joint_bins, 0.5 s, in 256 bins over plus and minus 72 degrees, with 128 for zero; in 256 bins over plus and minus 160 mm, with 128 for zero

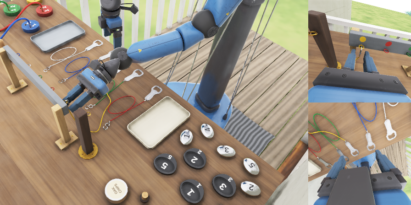R joints -25 25 85 0 -110 25, 532 -5 122, 0 0 -100, 0 -100 0, 94. L joints -3 24 60 -56 -24 -120, 778 254 136, 91 29 -31, 30 -95 0, 27. Torso joints 784. Camera 839 829 833, -34 -53 -78, -89 46 8

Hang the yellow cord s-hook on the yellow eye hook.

128 128 128 128 128 128 255 123 109 162 145 114 109 129 128
